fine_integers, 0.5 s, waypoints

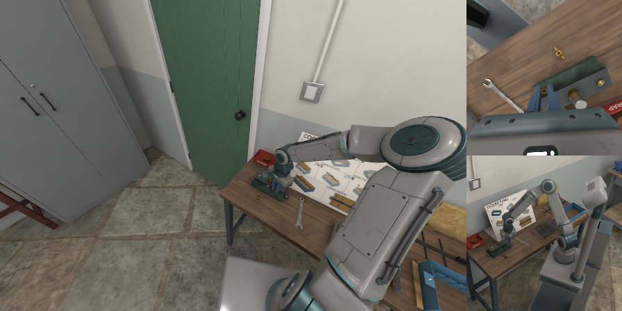R 482 50 86, -1 0 -100, 74 67 0, 12. Base. Camera 5 166 711, 72 14 -67, 19 -98 0
48206,4987,8560,-12765,-28618,17,1220,0,0,0

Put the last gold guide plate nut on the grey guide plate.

51778,2045,8855,3341,-31203,-21,0,0,1,0
